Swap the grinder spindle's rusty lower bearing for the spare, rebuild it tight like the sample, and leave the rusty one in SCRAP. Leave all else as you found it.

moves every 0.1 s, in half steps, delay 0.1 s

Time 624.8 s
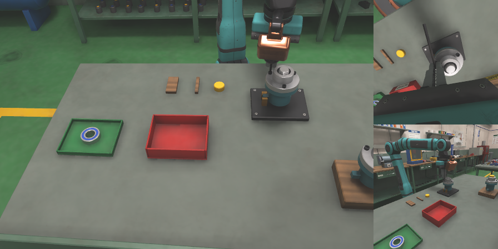C547 R545634426500600499600500493004

R496498500500366500500
R496498499500364498500
R496498499501362498500
R498498499500360500500
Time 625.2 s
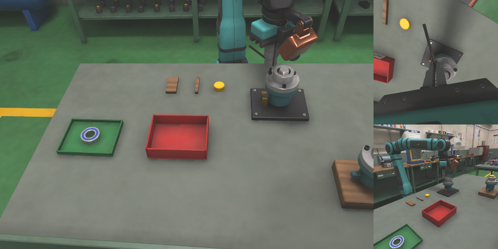C547 R544634426501600499575500566004

R499498499500360500500
R499498498500358500500
R499498498500358500500
R501498498500358500500
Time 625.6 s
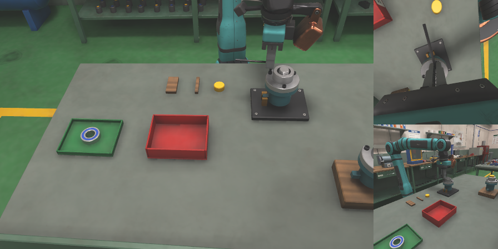C547 R544634425501600500502500600004

R502498498500360500500
R502498498502360500500
R503498499503360499500
R503498499501360498500
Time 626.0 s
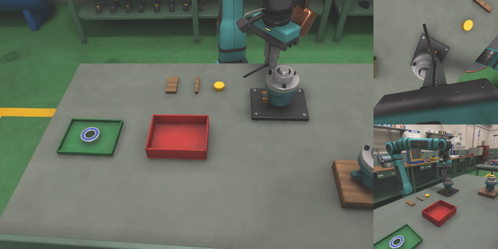C547 R544634425501600501428500569004

R504498501500360500500
R504492502500398500500
R501484502500450500500
R498482502500522500500
